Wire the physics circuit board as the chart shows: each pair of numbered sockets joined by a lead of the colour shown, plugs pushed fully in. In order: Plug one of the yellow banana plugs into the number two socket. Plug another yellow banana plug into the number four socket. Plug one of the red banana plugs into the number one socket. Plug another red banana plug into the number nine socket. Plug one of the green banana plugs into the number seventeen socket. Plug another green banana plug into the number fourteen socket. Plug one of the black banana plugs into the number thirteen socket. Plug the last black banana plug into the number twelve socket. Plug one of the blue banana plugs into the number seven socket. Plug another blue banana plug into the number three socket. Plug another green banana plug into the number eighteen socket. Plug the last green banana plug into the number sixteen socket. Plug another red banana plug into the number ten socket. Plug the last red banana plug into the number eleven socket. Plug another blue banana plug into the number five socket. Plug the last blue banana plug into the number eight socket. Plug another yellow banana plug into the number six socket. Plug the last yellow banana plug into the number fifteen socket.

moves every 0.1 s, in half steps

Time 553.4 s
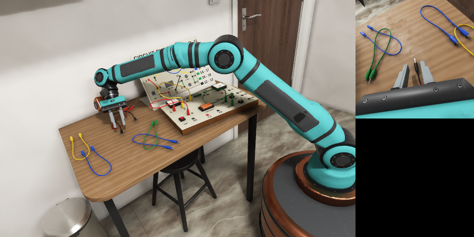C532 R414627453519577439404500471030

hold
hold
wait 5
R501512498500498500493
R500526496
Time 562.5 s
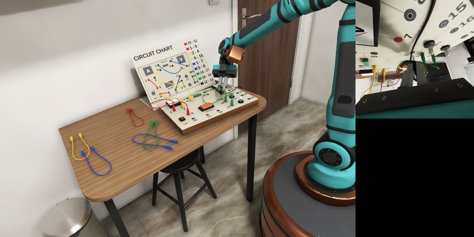C532 R533617485468564430591500458010

hold
hold
hold
hold
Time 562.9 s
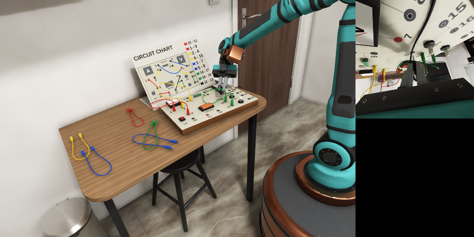C532 R533617485468564430591500458010

hold
hold
hold
hold
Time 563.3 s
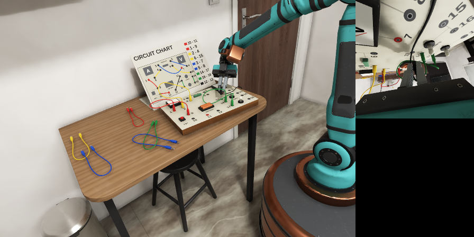C532 R533617485468564430591500458010

hold
R503502498
R502506499
R502508499
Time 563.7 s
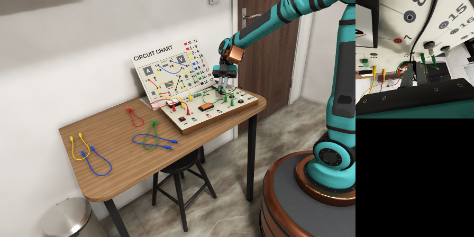C532 R533618485468564430591500458010

R502510499
R502510499
R503512500
hold
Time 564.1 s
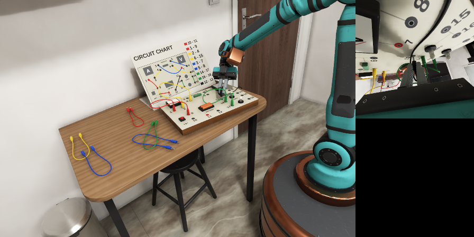C532 R533620485468564430591500458010

hold
hold
hold
R502508499504500499500
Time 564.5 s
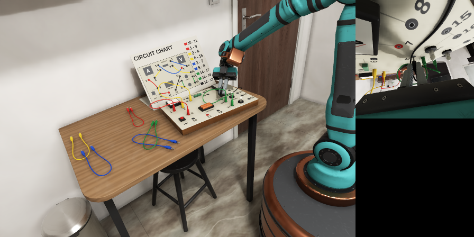C532 R533621485468564430591500458010

R503516498506500498500
R503522498506500498500
R502522499506500498500
R503518500502500499500
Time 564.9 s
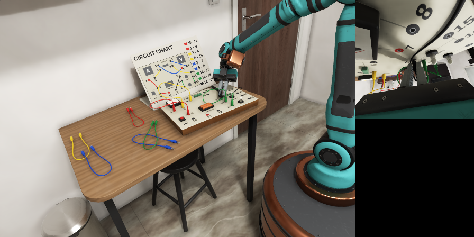C532 R533623485468565431591500458010

R503514500497500500500
R503500500
R503496500
R503494500
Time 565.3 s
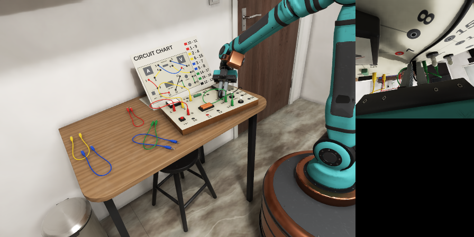C532 R533624485468564430591500458010

hold
hold
R503498500
R503504500
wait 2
